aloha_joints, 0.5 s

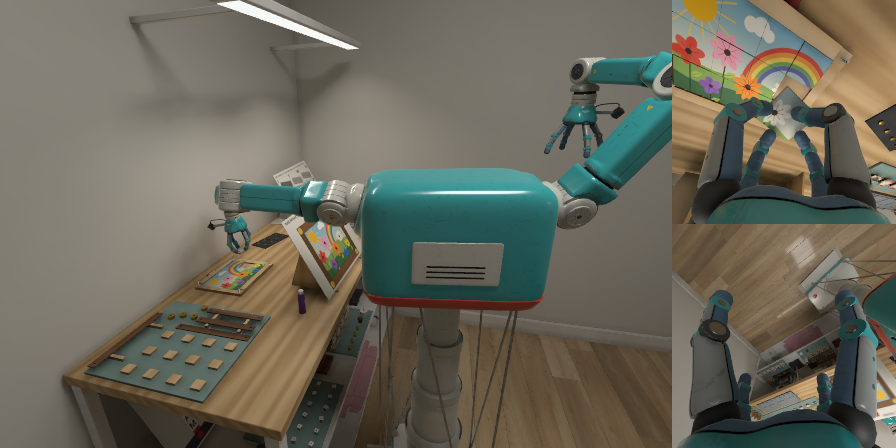R joints 18 146 1 106 -31 93 105, 279 -396 464, 0 0 -100, 0 100 0, 126, tips 0 -73 123, 72 0 123, 0 72 123, -72 0 123. L joints 27 90 -43 60 -73 75 37, 354 709 100, 5 -9 -99, 46 89 -6, 28, tips 0 19 121, 26 0 123, 0 -22 122, -27 0 123. Torso joints 517. Base. Camera -855 160 654, 93 13 -35, 12 -99 -4
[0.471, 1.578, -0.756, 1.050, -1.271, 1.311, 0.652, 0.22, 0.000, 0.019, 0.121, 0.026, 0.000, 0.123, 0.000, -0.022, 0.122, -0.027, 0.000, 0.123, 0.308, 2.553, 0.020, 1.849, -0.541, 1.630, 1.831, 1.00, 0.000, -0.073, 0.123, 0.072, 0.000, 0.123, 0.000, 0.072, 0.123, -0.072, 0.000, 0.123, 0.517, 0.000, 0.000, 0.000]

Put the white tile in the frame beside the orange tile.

[0.499, 1.444, -0.798, 0.925, -1.312, 1.251, 0.898, 0.11, 0.000, 0.019, 0.121, 0.015, 0.000, 0.120, 0.000, -0.017, 0.120, -0.016, 0.000, 0.120, 0.307, 2.553, 0.020, 1.849, -0.541, 1.630, 1.831, 1.00, 0.000, -0.073, 0.123, 0.072, 0.000, 0.123, 0.000, 0.072, 0.123, -0.072, 0.000, 0.123, 0.517, 0.000, 0.000, 0.000]
